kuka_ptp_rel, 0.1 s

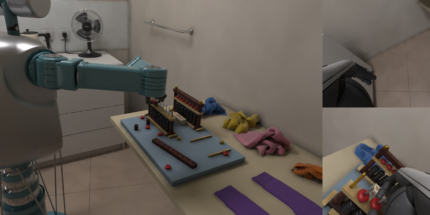R joints 94 56 -92 114 47 -81 87, 542 -282 914, 0 0 -100, 91 -41 0, 12, tips 17 27 106, 18 65 108, 7 44 63. L joints -24 45 20 144 39 -80 26, 317 345 825, -14 -1 -99, -99 0 14, 96, tips 15 12 123, 21 -106 124, 4 -106 125. Torso joints 258. Base. Camera -330 -959 1385, 74 54 -40, 61 -79 4

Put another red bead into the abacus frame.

R: PTP_REL {A1 0.78, A2 0.39, A3 0.64, A4 0.46, A5 1.01, A6 -0.78, A7 -0.62}
R: GRIP(21.3)
R: SET_thumb({thumb_x -0.5, thumb_y -2.4, thumb_z -0.1})
R: SET_index({index_x -0.5, index_y 2.7, index_z -0.2})
R: SET_middle({middle_x 0.0, middle_y 0.0, middle_z 3.0})
